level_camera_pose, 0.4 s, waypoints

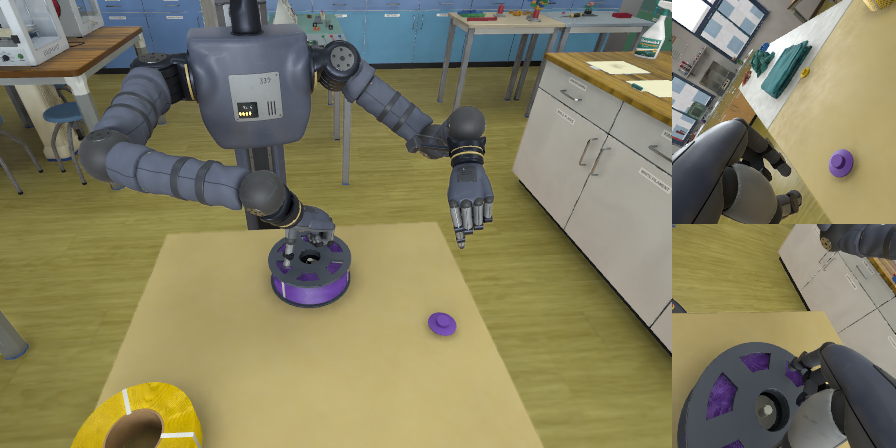R -54 539 610, -1 100 0, 71 0 70, 71, tips 15 -12 123, 15 106 124, 6 43 74, -10 40 66, -21 39 59. L 240 469 568, 14 94 -31, 28 26 92, 7, tips 15 -31 124, 15 -63 126, 7 -44 74, -10 -40 66, -22 -39 59. Base. Camera 621, 0 61 79, 100 -1 0
R487635403499600500571500570071t500500500i500500500m500500500r500500500l500500500 L560617392514594469528526592007t500500500i500500500m500500500r500500500l500500500 B500500500

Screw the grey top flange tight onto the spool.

R487635403500600500491500600071i500499500 L560618392514594469528526592008i500500499
